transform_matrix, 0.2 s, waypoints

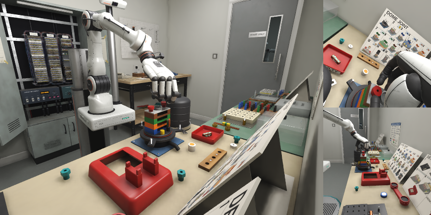R 587 90 171, 1 -1 -100, 100 2 1, 16, tips 24 40 154, 25 93 156, 9 62 105, -14 57 94, -30 55 84. Base. Camera 1123 -361 361, -74 61 -29, 63 77 1
matrix: -0.017 1.000 0.014 0.587 1.000 0.017 -0.008 0.090 -0.008 0.014 -1.000 0.171; gripper: 0.016; thumb: 0.024 0.040 0.154; index: 0.025 0.093 0.156; middle: 0.009 0.062 0.105; ring: -0.014 0.057 0.094; little: -0.030 0.055 0.084
base: 0.000 0.000 0.000

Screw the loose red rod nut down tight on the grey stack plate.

matrix: -0.178 0.984 0.021 0.588 0.984 0.178 0.010 0.089 0.006 0.023 -1.000 0.171; index: 0.024 0.093 0.156; ring: -0.014 0.058 0.093; little: -0.029 0.055 0.084
